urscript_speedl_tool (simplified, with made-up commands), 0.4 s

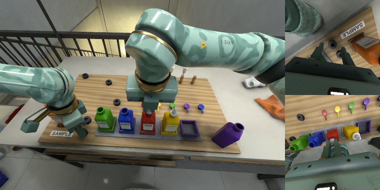R 21 293 195, 0 99 12, 100 0 -5, 12. L -232 397 175, -9 99 -8, -67 0 74, 56. Base. Head 2 50. Camera 465, 0 77 64, 100 0 0

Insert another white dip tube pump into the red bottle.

right: speedl(in_tool([-0.001, 0.000, 0.021, 0.00, 0.00, 0.00]), a=5)
right: rq_move(235)
left: speedl(in_tool([-0.010, 0.001, 0.078, 0.00, 0.00, 0.01]), a=5)
left: rq_move(146)
set_base([0.000, 0.000, 0.000])
set_head([0.00, 0.00])
